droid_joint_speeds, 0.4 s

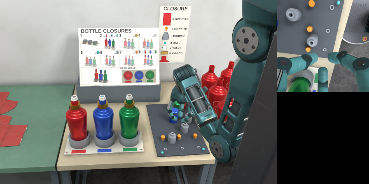R joints -18 -4 128 -27 -93 -144, 379 45 175, 0 0 -100, -89 45 0, 22, tips 0 -19 153, 17 10 153, -16 9 153. Torso joints 755. Base. Camera -422 391 839, 82 -18 -54, -19 -98 2

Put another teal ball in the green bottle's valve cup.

[0.72, -0.39, -0.14, 0.30, 0.67, -0.27, 0.85, 0.000, 0.000, 0.000, 0.000, 0.000, 0.000, 0.000, 0.000, 0.000, 0.000, 0.000, 0.000, 0.000]
